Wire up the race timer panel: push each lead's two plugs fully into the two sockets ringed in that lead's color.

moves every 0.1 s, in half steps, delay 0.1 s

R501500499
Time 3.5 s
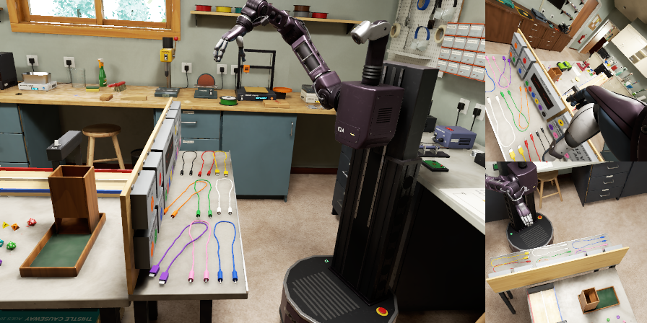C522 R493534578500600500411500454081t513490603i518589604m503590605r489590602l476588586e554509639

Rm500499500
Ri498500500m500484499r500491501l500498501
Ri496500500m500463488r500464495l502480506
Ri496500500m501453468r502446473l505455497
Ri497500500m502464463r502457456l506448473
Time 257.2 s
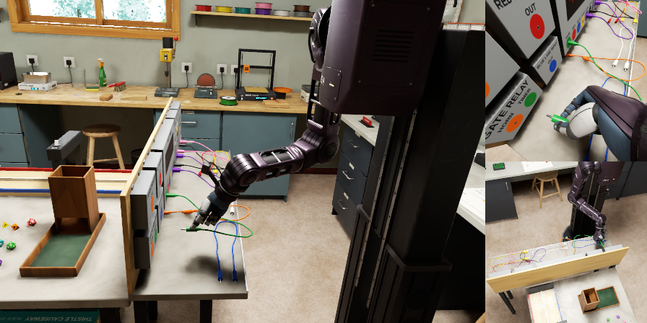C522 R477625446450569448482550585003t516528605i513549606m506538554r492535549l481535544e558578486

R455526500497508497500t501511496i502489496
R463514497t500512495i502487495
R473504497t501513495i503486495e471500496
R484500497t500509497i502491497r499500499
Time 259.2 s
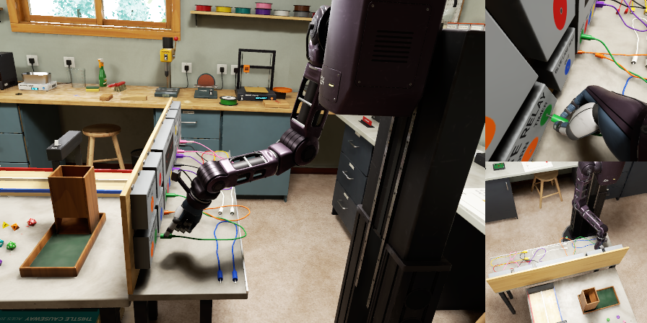C522 R460632448449570449490553584003t517528604i513549605m506537554r491536548l482535544e544578481

hold
Rt501508498i501493498
Rt500506498i500494498
Ri501494498
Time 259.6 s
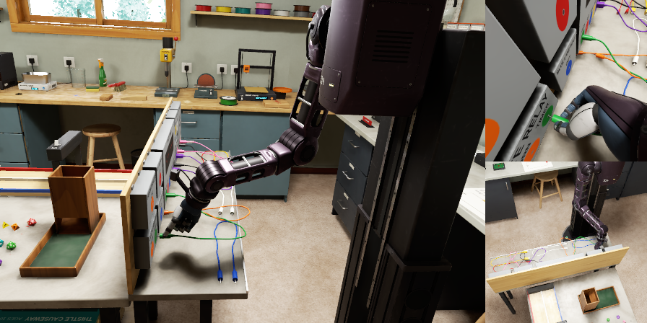C522 R460632448449570449490553584003t516528604i513549605m506537554r491536548l482535544e544578480

hold
hold
R494502498
R488502495
R484500494t501506498i501493498
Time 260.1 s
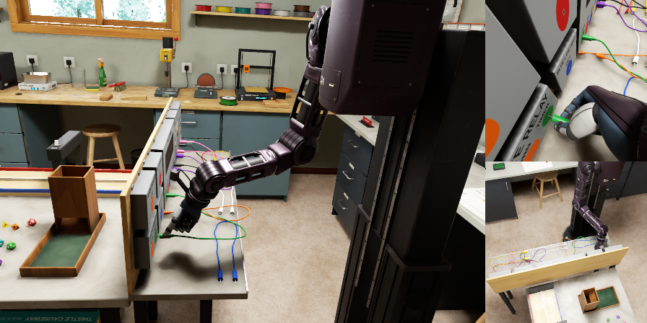C522 R460632448449570449490553584003t516529604i513549605m506537554r491536548l482535544e543578480

R484498494t502508497i501491497
Rt503510497i502490497m500500499r500500499
R493500496t503511496i502488496l500500499
Rt504512496i502487495
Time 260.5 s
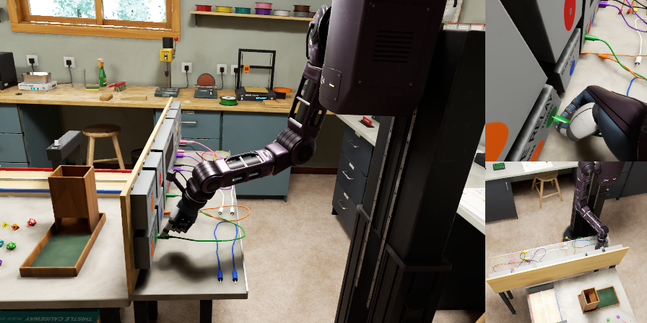C522 R458632447450570450490553584002t514529604i513550605m506538554r491536548l482535544e542578479

Rt504513496i502485495
hold
Rt504513495i502486495
hold
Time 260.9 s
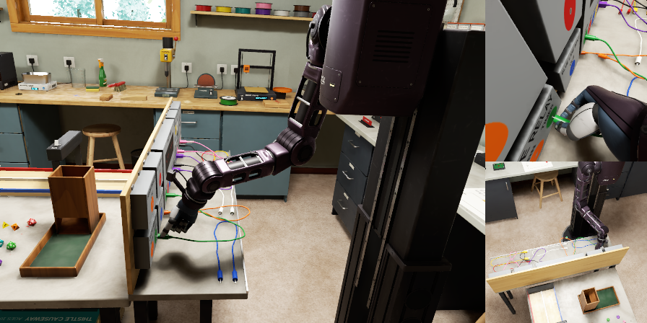C522 R458632447449570450490553584001t515529604i513549606m506538553r491536547l482535543e541578479

hold
R496500496t502507498i501493498
R497500497t500500501i500500501
R499500499t500498500i500502500
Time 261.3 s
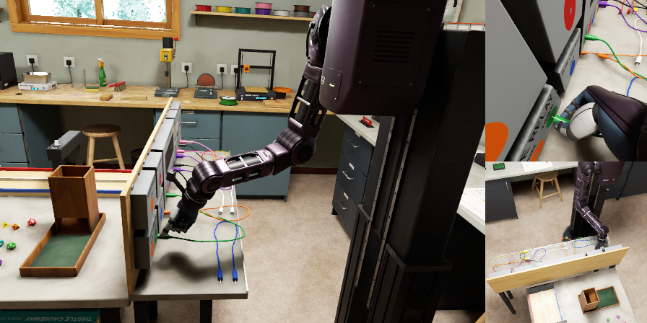C522 R458632447449570450490553584002t515529604i513549606m506537553r491536547l482535543e542578479

Rt500496500i500504499
Rt500494500i500507499m500500502r500500501l500500501
R504500498t499493500m500499504r500499504l500500503
R511500499t498497500i499503500r500499503l500499503
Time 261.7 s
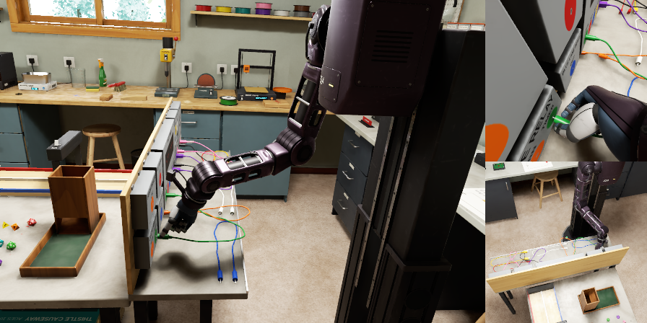C522 R458632447449570449490553584008t515525604i513554605m506537553r491536548l481535543e542578480

R521502500501502499500m499499506r500499505l501498504
R527502500501504499500i500499500m499500503r500499504l500499503
R527504500500504497500r500499504e517502505
R517502499m500500502r500500502l500500501e507500507
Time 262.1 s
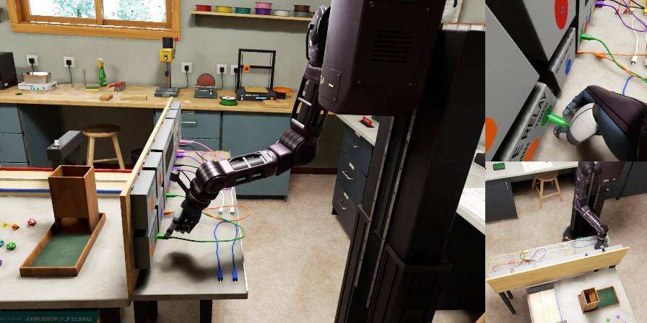C522 R461633448449570450491553584012t513522604i512557606m505536559r492534553l482533548e545579480

Rm500500502r500500501l501500501
Rr500500501
Rm500501502
Rl500500501
hold
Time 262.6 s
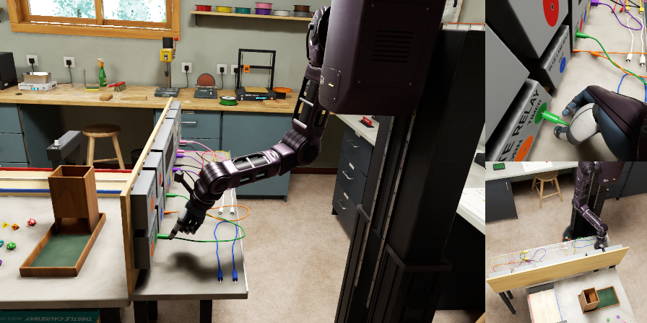C522 R463633448449571451493553584012t513522604i513557606m505536562r492534556l482533549e546579481

hold
R500500497t500504501i500494500
R500500494
Rt500504500i501493500
Rt500506500i501493500
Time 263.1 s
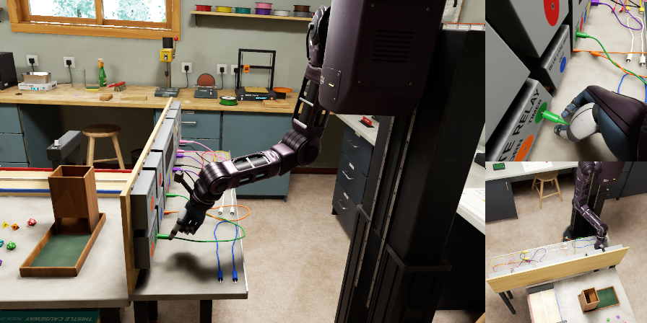C522 R463633447449571451492554584007t513525605i513552606m505537563r492534556l482533550e546579480

Rt500506500i501494500
Ri501493499
Rt500506499i500498499
Rt500505498i501494498
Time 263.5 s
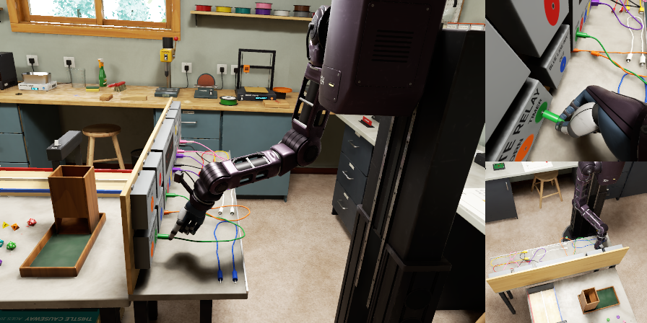C522 R463633447449571451493553584000t513530605i514546606m505537563r492534556l482533550e546579480

Rt501511496i502488496m500500498r500500498l501500499
Rt501515494i503482493m500500497l501500498
R500498500t501516494i503482493r500500497
R497498500m500500497l500500498
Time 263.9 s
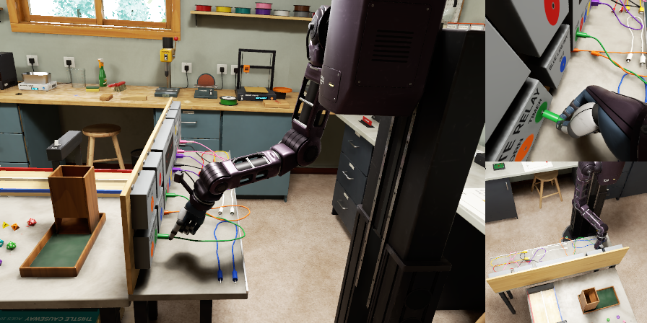C522 R463633447449571451493553584000t513532604i514545606m505537560r492534554l482533548e546579480

R491498498r500500498l500500498
R486496495m500500497r500500498
R481494494r500500498l500500498
R477494493
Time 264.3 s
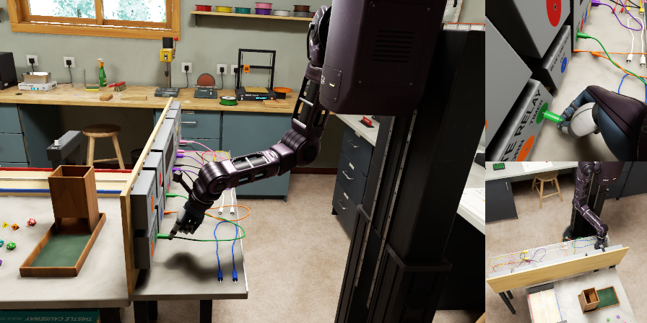C522 R462633447450571451493553584000t511532604i513546606m505537557r492534552l482533546e545579480

R473496492m500500498r500500498l500501498
R474498490
R477496490m500500498r500501498l500501498
hold
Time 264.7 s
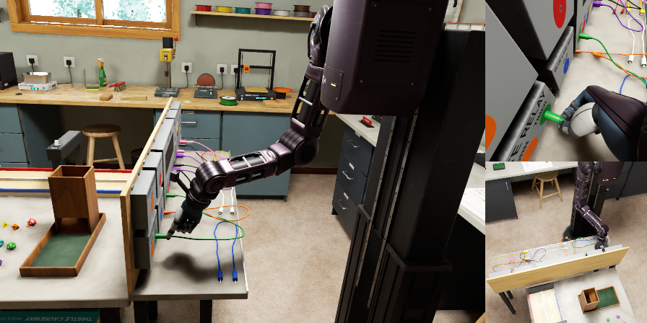C522 R461632447450571451493553584000t511532604i513546606m505537555r492534549l482534544e543578479

Rm500500498r500501498
hold
R484498494
R491498498
R494500498
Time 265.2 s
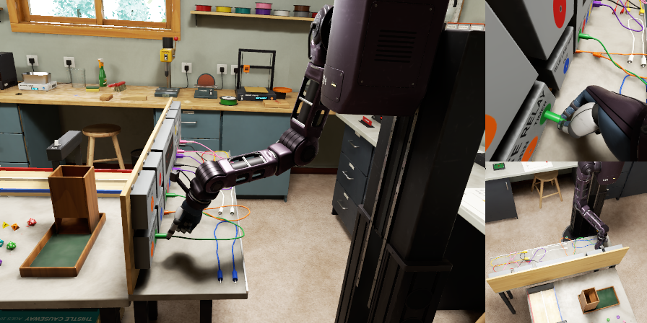C522 R461632447450571451493553584000t511533604i513546606m505537553r492535547l482535543e543578479

R497500497
hold
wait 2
R499498499t502513495i503484493r500501500
R501498499t501504498i501494497m500500504r500500503l500500501
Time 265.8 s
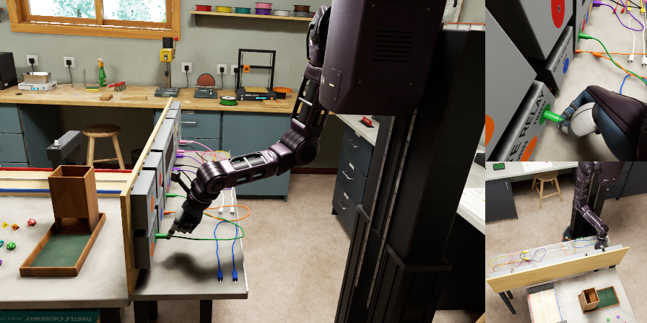C522 R461632447450571451493553584000t512532604i513546606m505537553r492535547l482535543e544578479

R501496501t501494500i500506499m500499507r499501505l501499505
R504488504t501491500i499510499m500500505r500500505l501498506
R514474515t501491500i499510499r500499503
R527464527i499507500m500500502r500500502l500499503
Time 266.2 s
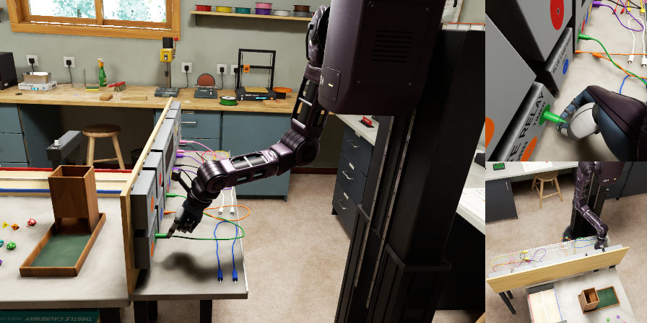C522 R462631448449571451492554584003t513528604i514550605m505536559r491535552l482533547e545579480

R548460542500504500500t500498500i500502500m500500502r500500502e548498548
R561462557500508500500l500500501e561494557
R549476581500514500500m500500502e555490559
R521490599500520500500r500499501e537488554
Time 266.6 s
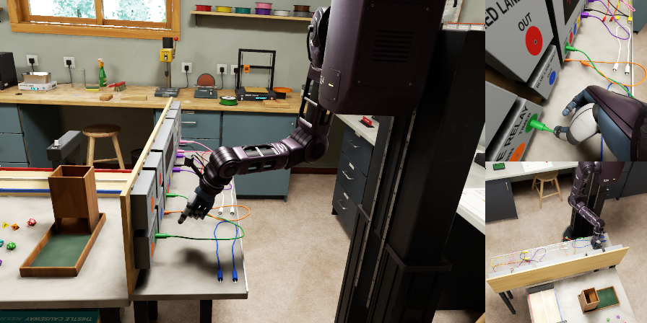C522 R470624456448571452495554584012t513522604i513556605m505537561r492535554l482532550e554578488

R502500609500524500500e521486551
R497502612500524500500e514484547
R495502614500524500500e513482546
R497502615500526500500e510482543
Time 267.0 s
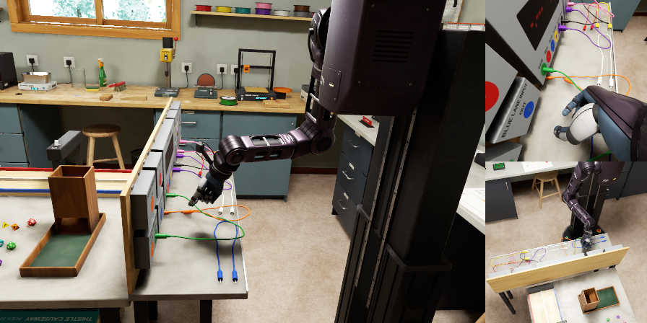C522 R473623477441570460507554584012t513522604i513556605m505536562r492534555l482533550e559575499

R497502612500526500500e507484541
R497502612500526500500e502484537
R493510601500524497500e493488529
R492520587497524492500e478492518
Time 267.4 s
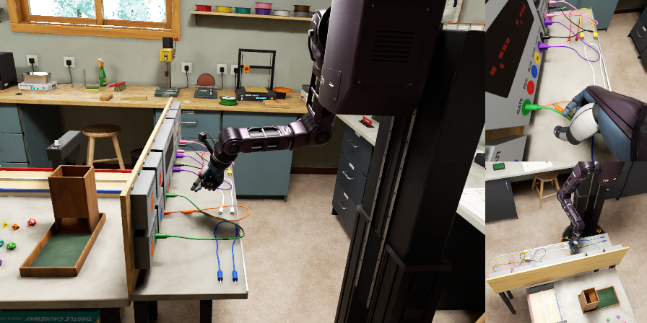C522 R472623501435570470521554581012t513522604i513556605m505536562r492534555l482533550e561572507

R489536546493522483500e459502498
R485548508490518475500e444508482
R485556484488516471500e435510471
R485554481490514472500e433508470
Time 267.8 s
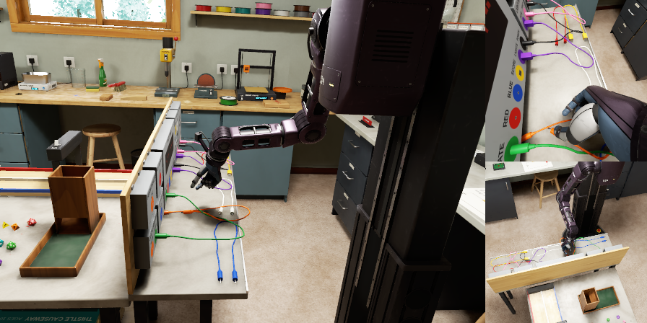C522 R470630512438575476538555574012t513522604i513556605m505536562r492534555l482533550e554572508

R491540484492510479500
R495526490495506485500
R500512494497504492500
R498504496
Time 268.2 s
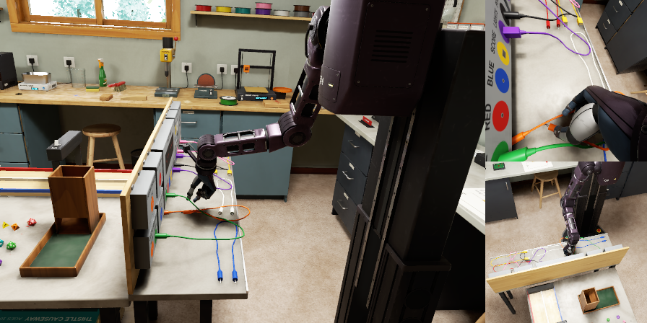C522 R468639510449582475552552567012t513522604i513556605m505536562r492534555l482533550e543573503

R500500497
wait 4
R500498500
hold
hold
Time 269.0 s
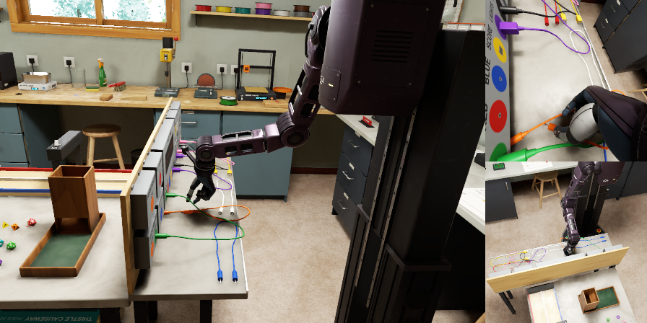C522 R468640510450583475553552566012t513522604i513556605m505536562r492534555l482533550e542573502

hold
R497508492501498499500
R494516486503498497500
R490524481504496496500
R490528481504496496500
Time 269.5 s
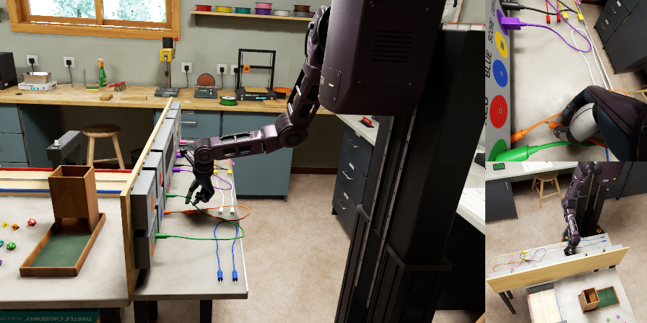C522 R467642508451584476553551568012t513522604i513556605m505536562r492534555l482533550e541573501

R493526481
R496520486
R499510492
hold
